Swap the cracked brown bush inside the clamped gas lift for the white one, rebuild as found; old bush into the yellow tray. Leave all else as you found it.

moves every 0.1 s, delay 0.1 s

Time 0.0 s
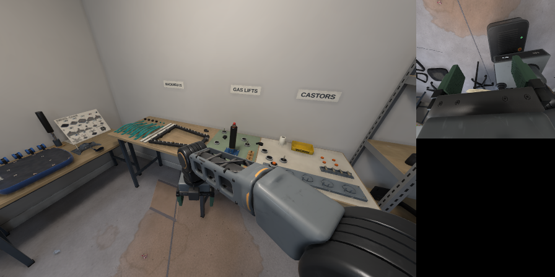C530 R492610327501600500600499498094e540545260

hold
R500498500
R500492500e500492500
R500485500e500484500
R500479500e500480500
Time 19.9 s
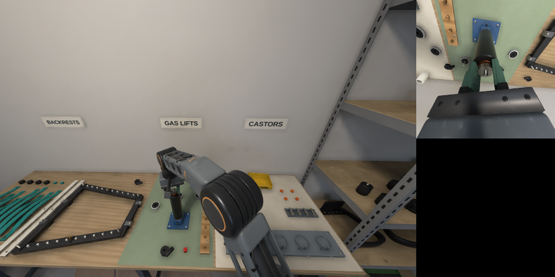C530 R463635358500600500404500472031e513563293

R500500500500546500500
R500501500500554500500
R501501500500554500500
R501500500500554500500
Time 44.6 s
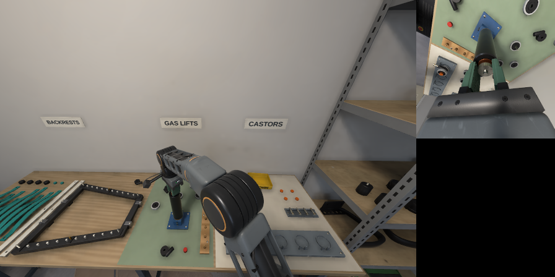C530 R463634358501600499424501564027e513562293

R500497500501445501500
R500498500500445500500
R500500500500449499500
R500501500500468500500
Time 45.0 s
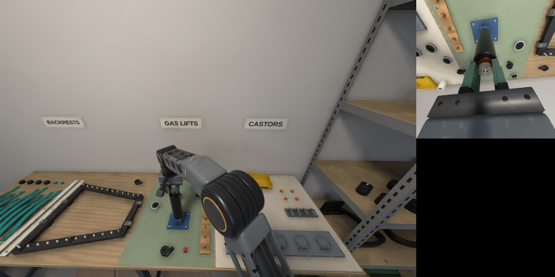C530 R463633358500600500401500487027e513562293

hold
R501500500500499500500
hold
R500499500
R500496500
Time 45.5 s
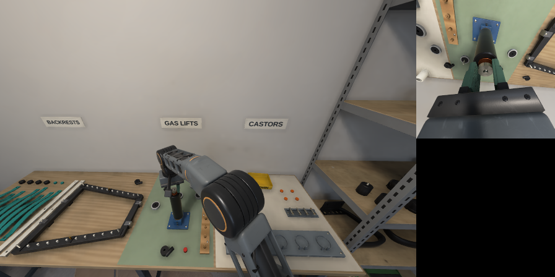C530 R463633358500600500405500469027e514562293

R500491499
R500483499500503500500
R500476499500508500500
R502471497500518500500
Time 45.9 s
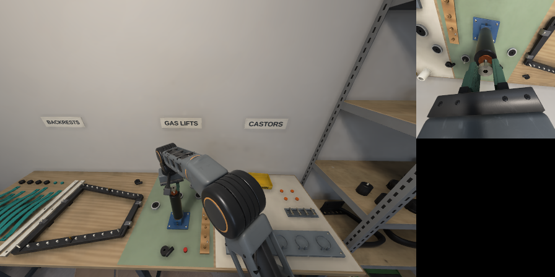C530 R463629358500600500404500471027e514561292

R505470494500529500500
R509477489500534500500
R512488484499535500500
R516502478499536500500
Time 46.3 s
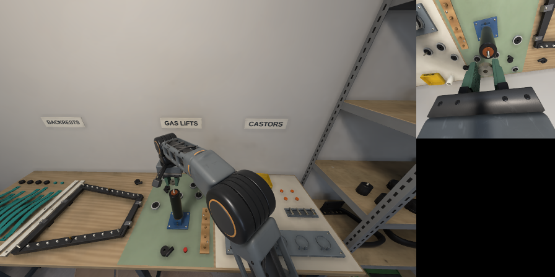C530 R465617355500600500400500509027e517558288

R519513473500536500500
R522521469500536500500
R523526469499536500500
R519532475499536500500
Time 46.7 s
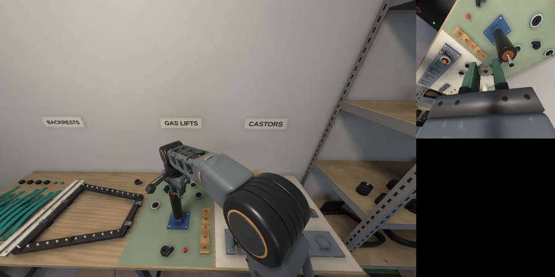C530 R473622343500600500420500560027e524551279

R514537482500536500500
R509542491500536500500
R504546498500536500500
R501549501499536500500
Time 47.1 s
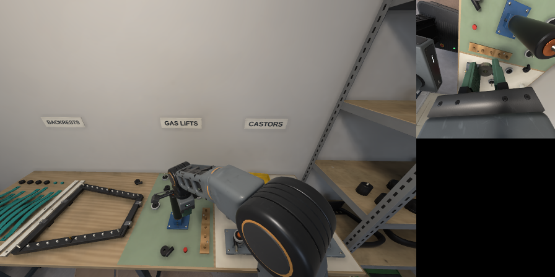C530 R479638335500600500463500593027e527550276

R500549501500536500500
R500549501500536500500
R500549501500536500500
R500549501500536500500
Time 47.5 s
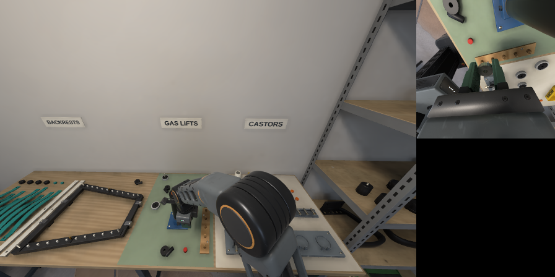C530 R480660335500600500518500598027e520555285

R500549500500536501500
R500547500500534501500
R500542500500530500500
R500531500501519500500
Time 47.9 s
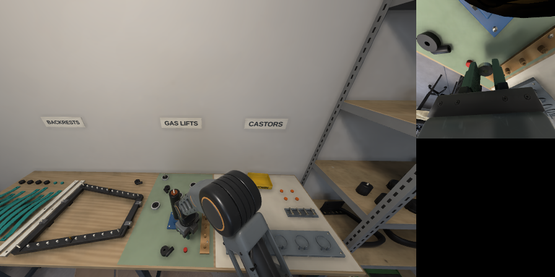C530 R480682335500600500566500575027e512564295

R500520500501508500500
R500511500
R500505500
R500501500
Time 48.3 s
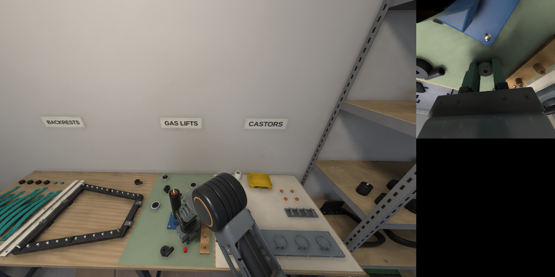C530 R480692335500600500578500562027e508570300

hold
hold
R500500500
hold
hold
hold
R500500500500500500511
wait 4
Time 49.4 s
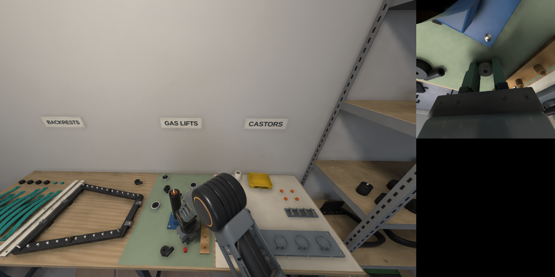C530 R480692335500600500578500562030e508570300

hold
R500497500
R500488500500501500500
R500477500500504500500
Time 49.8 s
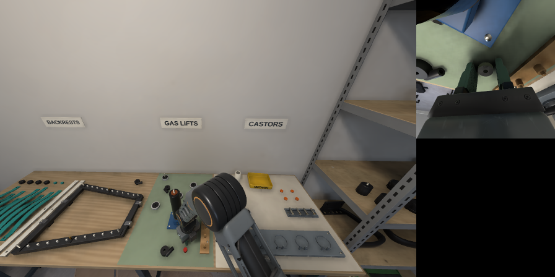C530 R480692335500600500578500562038e508570299

R501464500500510500500
R501454500499515500500
R501448499499518500500
R500448500500519500500
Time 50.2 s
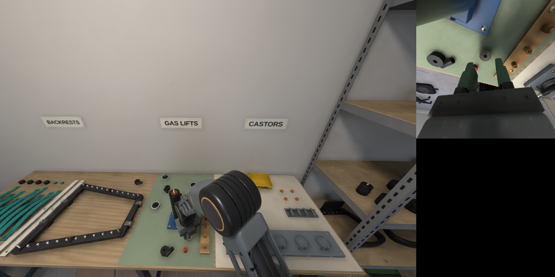C530 R480677335500600500586500551038e514562293

R498447501500519500500
R497448503500519500500
R494448508500519500500
R491449512499519500500
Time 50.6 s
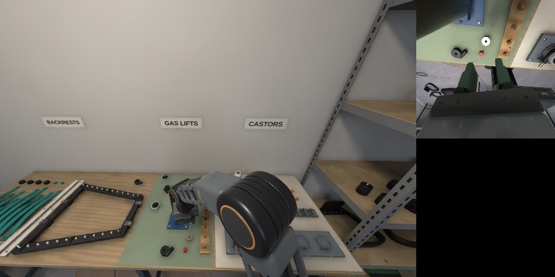C530 R479654336500600501597500524038e522553282

R488452516499519500500
R484456521500520500500
R480461527500520500500
R476471531500520500500
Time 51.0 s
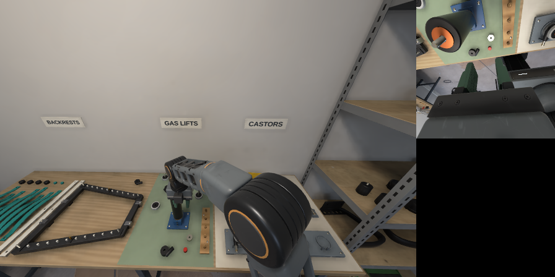C530 R474632343500600500600500494038e523552281

R476487532500518500500
R479504527500515500500
R487520517500512500500
R494528508500508501500
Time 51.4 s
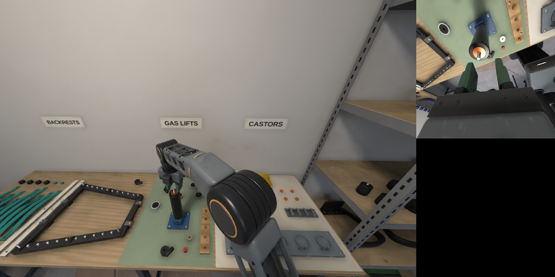C530 R464625356501600500594500467038e516559290

R498526503
R500519501
R500511500500500500500
R500505500
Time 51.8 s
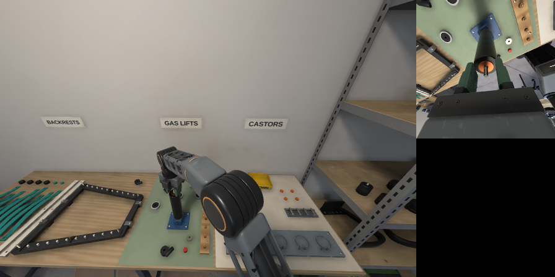C530 R463636358500600500592500460038e513563293

R500502500
hold
hold
R500502500500500500462
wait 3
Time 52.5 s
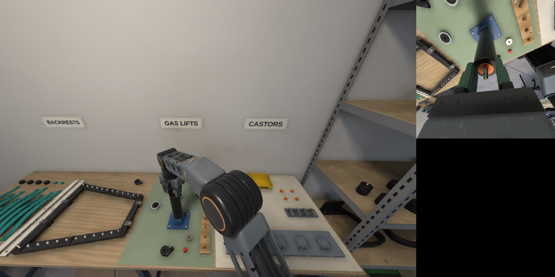C530 R463636358500600500592500460032e513563294

hold
hold
R500500500
R500495500
R500487500
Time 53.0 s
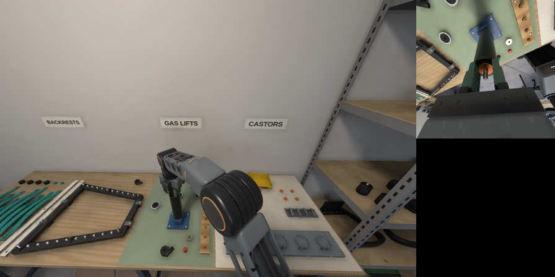C530 R463636358500600500592500460027e513563294

R500477500
R504475500
R512482500
R522495501
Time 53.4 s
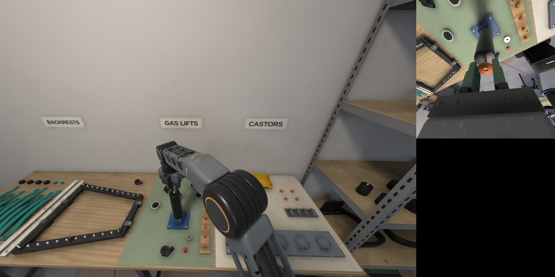C530 R464627358500600500592500460027e515561292

R531509502
R537521503
R539529503
R536535502
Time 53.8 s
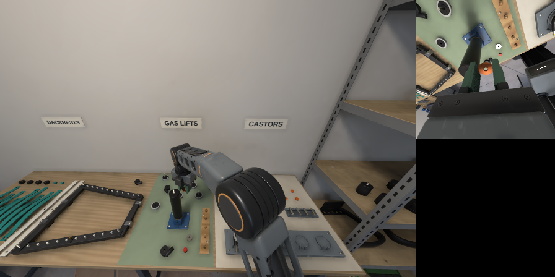C530 R478633359500600500592500460027e521557290

R531540502
R527542502
R524544502
R521545501
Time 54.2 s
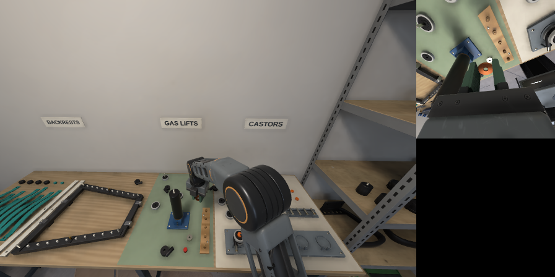C530 R492651359500600500592500460027e524558293

R517548501
R513548501
R508546501
R504539500
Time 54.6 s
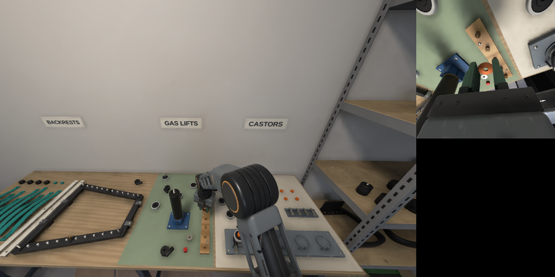C530 R498672360500600499592500460027e524564301

R502529500
R501517500
R500509500
R500504500
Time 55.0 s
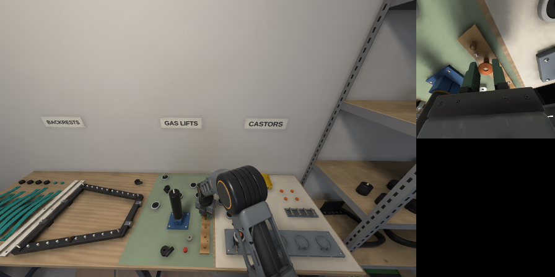C530 R499683360500600500592500460027e521570307

R500501500
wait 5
R500500498
R500501497
R500502498
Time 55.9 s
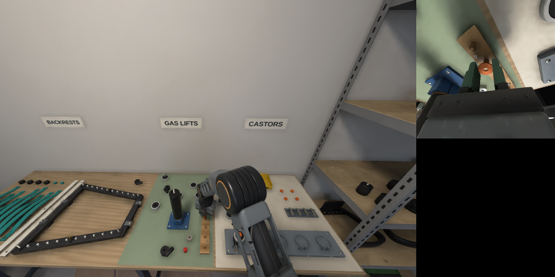C530 R499684359500600500592500460027e521570308

R500504500
R500505500
R500504500
R501503500
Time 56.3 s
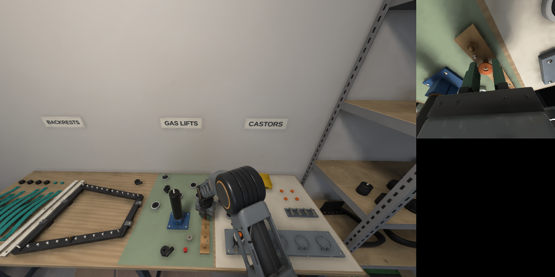C530 R499685359500600500592500460027e521571308

R501503500
R500502500
R500503500
R500504500
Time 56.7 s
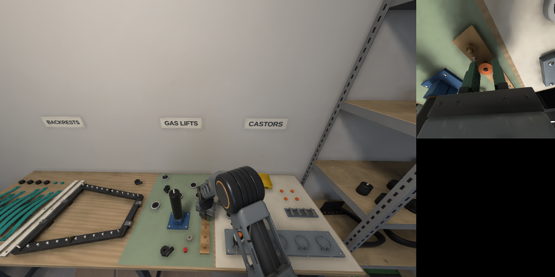C530 R499687359500600500592500460027e521572309

R500504500
hold
R500500500
hold
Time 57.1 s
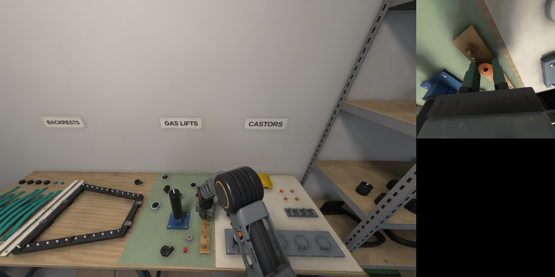C530 R499688359500600500592500460027e520572309

hold
hold
hold
hold
R500500500500500500512
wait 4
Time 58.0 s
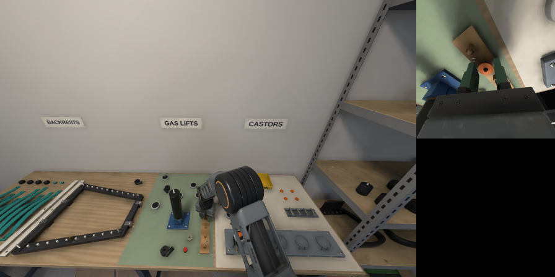C530 R499688359500600500592500460036e521572309

hold
hold
R500493500
R500484500500500500529
R498472500
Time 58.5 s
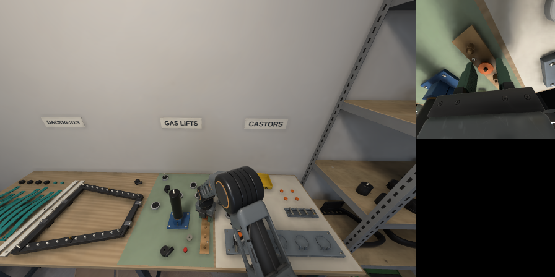C530 R499686359500600500592500460039e521571309

R496462500
R491455499
R486453499
R484453499
